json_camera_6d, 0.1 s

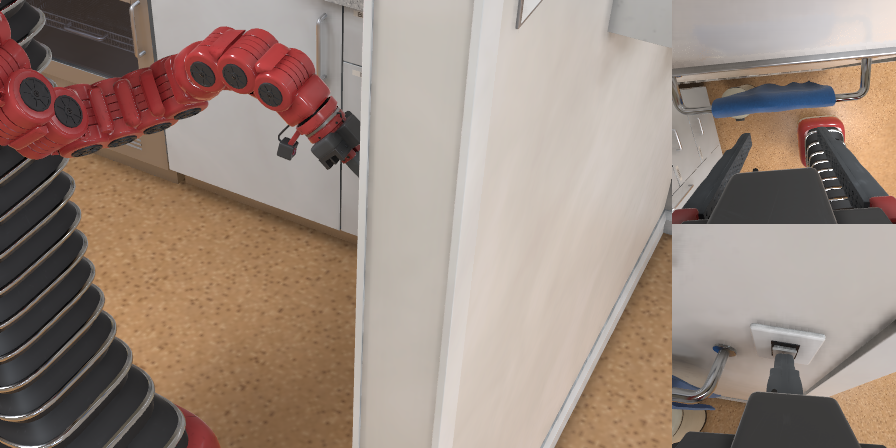R 81 -36 1631, 66 72 21, -41 58 -70, 0. L 163 -270 1787, -1 77 64, -48 56 -68, 80. Camera 2184, 1 -77 -64
{"right": {"position": [0.081, -0.036, 1.631], "rotation": [0.628, -0.378, -0.680, -0.410, 0.583, -0.702], "gripper": 0.000}, "left": {"position": [0.163, -0.270, 1.787], "rotation": [0.876, 0.314, -0.367, -0.483, 0.557, -0.675], "gripper": 0.080}}

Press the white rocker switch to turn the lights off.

{"right": {"position": [0.087, -0.034, 1.628], "rotation": [0.626, -0.379, -0.681, -0.407, 0.586, -0.701], "gripper": 0.000}, "left": {"position": [0.163, -0.270, 1.787], "rotation": [0.876, 0.314, -0.367, -0.483, 0.558, -0.675], "gripper": 0.080}}
